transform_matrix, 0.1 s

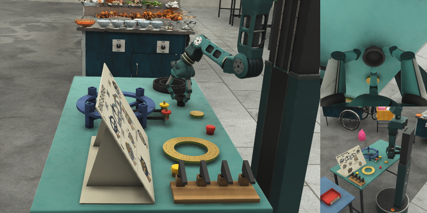R 215 -275 39, 0 0 -100, -93 36 0, 49, tips 0 -32 152, 29 17 152, -28 16 152. Base. Camera 848 1333 614, -30 -89 -34, -95 30 5
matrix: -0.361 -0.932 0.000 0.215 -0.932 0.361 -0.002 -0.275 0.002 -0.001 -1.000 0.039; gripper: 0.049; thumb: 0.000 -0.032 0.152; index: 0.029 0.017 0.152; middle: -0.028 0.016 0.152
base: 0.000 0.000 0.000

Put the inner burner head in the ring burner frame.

matrix: -0.361 -0.933 0.000 0.215 -0.933 0.361 -0.003 -0.275 0.003 -0.002 -1.000 0.040; gripper: 0.034; thumb: 0.000 -0.008 0.141; index: -0.001 -0.001 0.136; middle: 0.001 0.000 0.136
